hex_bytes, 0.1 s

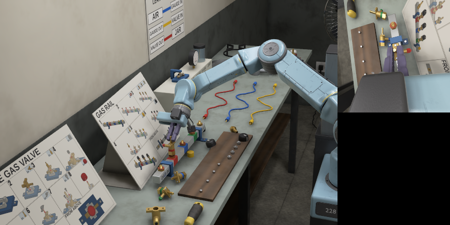R -27 804 1653, -34 62 -71, -90 1 43, 6. Base. Camera 925, -2 39 92, 100 5 0

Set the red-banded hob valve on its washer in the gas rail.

800800800800800800ABA800800800
